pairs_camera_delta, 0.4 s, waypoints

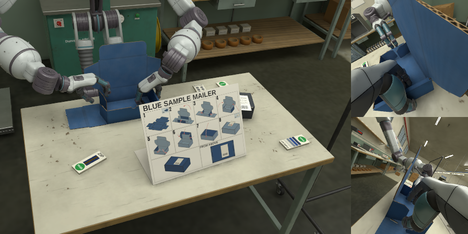R -341 -94 1559, 32 54 78, 85 -52 2, 50, tips 21 24 153, 30 95 155, 5 94 155. L -122 -75 1666, 0 68 73, 93 -27 26, 44, tips 21 -26 153, 30 -90 154, 6 -90 154. Base. Camera 1019, 8 -78 -62

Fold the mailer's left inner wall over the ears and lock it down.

R: position x=-38 y=+61 z=-30 rotation rx=-5.3 ry=+2.0 rz=+1.0 grip=-9 thumb thumb_x=+0 thumb_y=+4 thumb_z=+0 index index_x=+0 index_y=-7 index_z=-1 middle middle_x=+0 middle_y=-5 middle_z=+0 | L: position x=-1 y=+7 z=+6 rotation rx=+1.1 ry=+0.3 rz=-0.3 grip=+9 thumb thumb_x=+0 thumb_y=+0 thumb_z=+0 index index_x=+0 index_y=+0 index_z=+0 middle middle_x=-1 middle_y=-17 middle_z=+4 | base forward=+0 left=+0 turn_left=+0.0
